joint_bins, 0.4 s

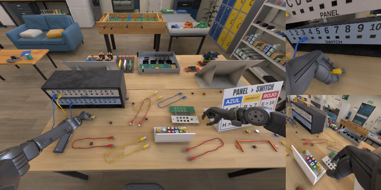R joints 50 90 -77 115 100 -27 -1, 414 -320 230, -11 32 -94, 95 33 0, 12, tips 13 22 105, 13 57 106, 5 36 62, -8 34 56, -18 33 50. L joints 30 48 -63 59 18 -9 100, 562 377 16, 30 -43 -85, -82 -57 0, 10, tips 13 -23 105, 12 -56 105, 5 -36 63, -8 -34 56, -18 -33 50. Torso joints 923. Base. Head 0 48. Camera 132 0 742, 67 0 -75, 0 -100 0

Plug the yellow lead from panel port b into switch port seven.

128 128 128 128 128 128 128 38 128 128 128 128 128 128 128 128 128 128 128 128 128 128 128 128 128 128 128 128 128 128 0 128 124 128 129 134 128 128 128 128 128 128 128 128 128 128 128 128 128 128 128 128
